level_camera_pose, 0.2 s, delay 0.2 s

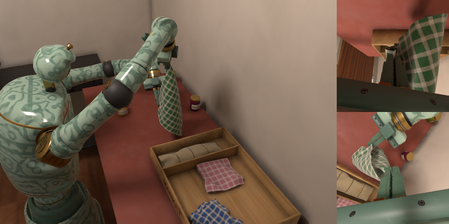R -7 531 1030, 4 90 43, 22 -43 87, 2. L -46 737 1056, 19 65 -73, 98 -12 14, 2. Base. Camera 906, 0 60 80, 100 1 0
R498633507504590543522457587002 L488684514519565427598488514002 B500500500

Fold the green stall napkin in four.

R498633507508590542547460579001 L488684515527565429596481519000
